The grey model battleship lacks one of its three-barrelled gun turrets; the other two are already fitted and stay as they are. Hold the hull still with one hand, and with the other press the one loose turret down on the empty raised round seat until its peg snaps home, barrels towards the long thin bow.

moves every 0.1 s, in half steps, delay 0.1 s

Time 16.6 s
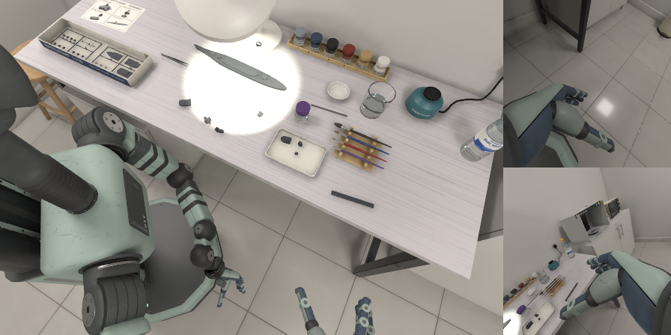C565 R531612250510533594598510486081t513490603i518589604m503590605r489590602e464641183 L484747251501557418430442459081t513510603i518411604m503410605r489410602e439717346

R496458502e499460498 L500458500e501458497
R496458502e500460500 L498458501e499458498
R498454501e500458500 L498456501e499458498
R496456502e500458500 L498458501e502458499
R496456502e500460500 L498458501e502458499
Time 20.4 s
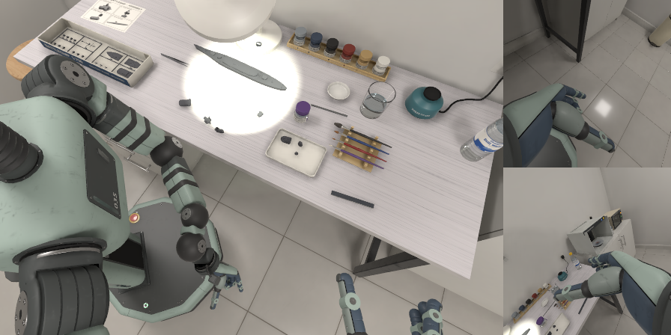C565 R531573250510533594598510486070t554520600i519602598m503602603r489598600e463601182 L484709251501557418430442459061t513511603i513411604m505463563r492467555e440677346

Rt486555468i502512489m500520486
Rm500509491r498509493
Rt491509494i501504496r499507493
Rt494504498i501501499r499506494 Lt500499500
Ri500500499 L503490501500500496500i500501500
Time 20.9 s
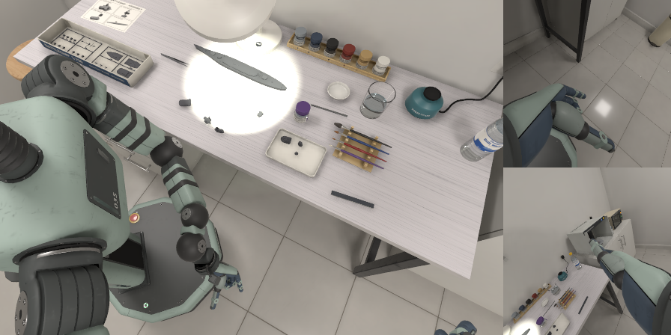C565 R531573250510533594598510486025t550586563i522618585m503628586r486619585e463601182 L484709251501557418430442459061t513511603i513411604m505463563r492467555e440677346

Rt497501500i500501499 L507478501501498490500t500491502i500509502m500500499r500500499
Ri500501499 L514462504507496483500t500496501i500501500m500501500r500499500
Ri500501499 L517448511511496474500t500496501i500502501
Ri500501499 L518446525512500468500t500498500i500502500r500500501
Ri500501499 L514454543514506467500t500494501i500509502m500500499r500501500
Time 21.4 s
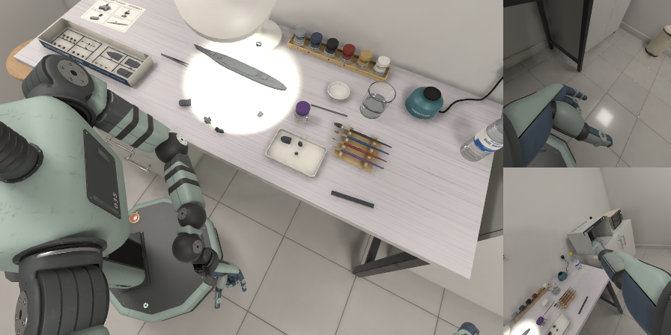C565 R531573250510533594598510486024t546587563i522618584m503629585r485622582e463601182 L488700252512560421423455454054t513505605i513414605m505464563r492466555e448671350

L508464562515512469500t500499500i500503500m500499500
L506472579516516471500t500497497i500503496
Ri500501499 L503478589518522474500t500497495i500502494
L502480592516524480500t499496494i499503494r500499500
L500486577513520486500t499497494i499503494
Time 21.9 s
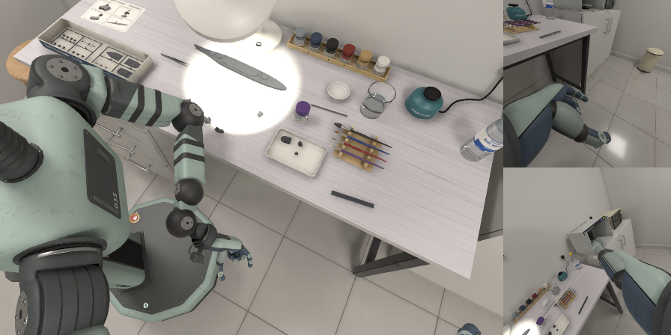C565 R531573250510533594598510486025t546587563i522620583m503629585r485622582e463601182 L491693272518567428409484462044t513499602i513423602m505463563r492467555e458656372

Ri500501499 L500490555509516491500t500496494i500503495
L498494530506510494500t501491499i501508499m500500499r500500499
Lt500498497i500501498m500501500r500500501
Ri500500499 Lt500495499i500505499m500500499r500501500
Lt499504499i499496499
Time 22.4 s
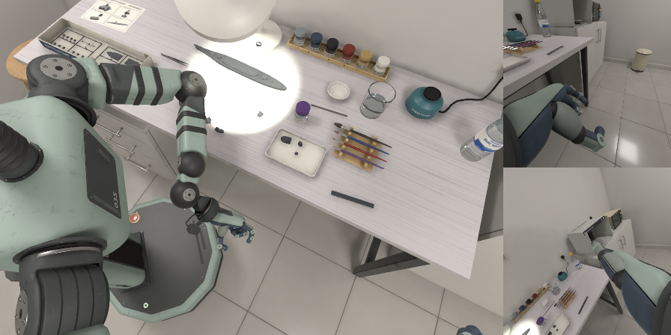C565 R531573250510533594598510486025t546587563i522621582m503629585r485622582e463602182 L491691282515571431405492471034t513492596i513429597m505463562r492466555e458650380

Lt500503500i500497500m499500500
Lt500503499i500497499m500500501
Ri500499500
hold
L498500501r500499500
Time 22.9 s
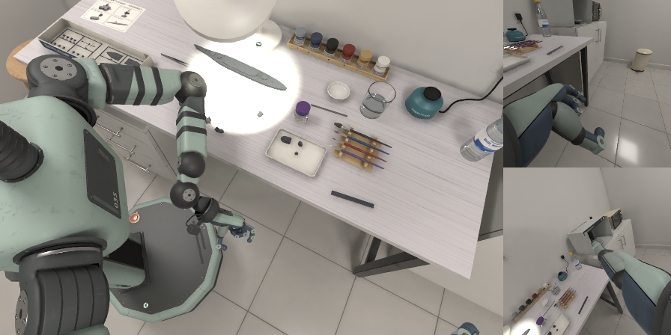C565 R531573250510533594598510486024t546587563i522617586m503629585r485622582e463602182 L491691282515571431405492471037t513495595i513427595m505463563r492467555e458650380

Ri501504495
hold
hold
R501504511496498497500i500503496 L499496510502502499500t500498498i500503497
R504512520493496495500 L499492523503506496500t500495496i500505496
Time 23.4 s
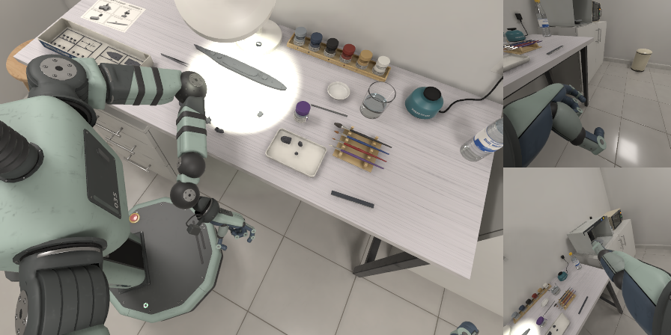C565 R531574251510533594599510486024t546587563i522618585m503629585r485622582e463601182 L491691282515571431405492471037t513494594i513428595m505463563r492466555e458649381

R511526537486492491500 L503488544506512494500i500505497e491472546
R515536553482488487500 L508484562510518493500t500495498i500504499e481462562
R518548567477486483500 L510478578511524492500t500496499i500505500e473448576
R519554574474484482500 L512470589513528491500t501495500i501505500e465436582
R517556577472482481500 L512466594515528490500t501495500i501505500
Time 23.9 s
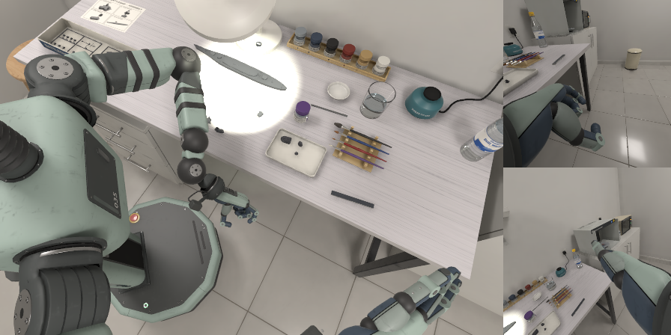C565 R536585265505549587600496497024t546587563i522618585m503629585r485622582e468600185 L493686299508576435401501488026t513487591i513435592m505463563r492466555e453638398

R512556577472482481500 L515462592515528490500i501505500
R509558577473484480500 L516458589516528491500
R508560575473484480500 L518454588516528491500t500498500
R507562576472482481500 L517452586516526491500i500501500
R503560578472482481500 L519450585516526491500t500498500
